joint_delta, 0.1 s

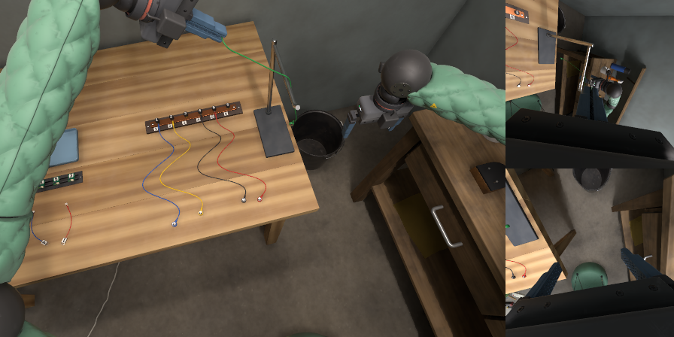R joints 102 42 -87 99 -80 99 -123, 794 -186 158, 0 0 -100, 0 -100 0, 110. L joints 113 39 -87 72 140 -78 41, 895 160 429, 4 -77 -64, 3 -64 77, 3. Torso joints 452. Camera 454 173 833, 39 -7 -92, -17 -98 0

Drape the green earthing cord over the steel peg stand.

R500499500499500501500500 L480536495525497503476497 T499
